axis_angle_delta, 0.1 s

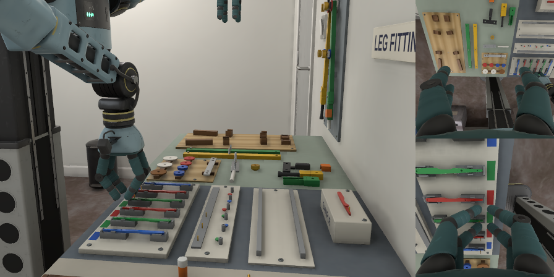R 251 -235 38, 2 2 -100, -100 1 -2, 8, tips 19 -12 131, 19 12 131, -19 12 131, -19 -12 132. L 433 126 395, 0 0 -100, 0 -100 0, 112, tips 19 66 131, 19 -66 131, -19 -66 131, -19 66 131. Base. Camera 515 -957 316, -13 97 -23, 99 13 -1

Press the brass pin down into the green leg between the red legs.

right position: -0.1 0.0 0.0; rotation: -0.74 0.67 -0.04 1.4; gripper: 0.8; thumb: 0.0 0.1 0.0; index: 0.0 0.0 0.0; middle: 0.0 0.0 0.0; ring: 0.0 -1.7 0.5
left position: 0.1 -0.1 0.0; rotation: 1.00 -0.02 -0.01 0.1
base: 0.0 0.0 0.0
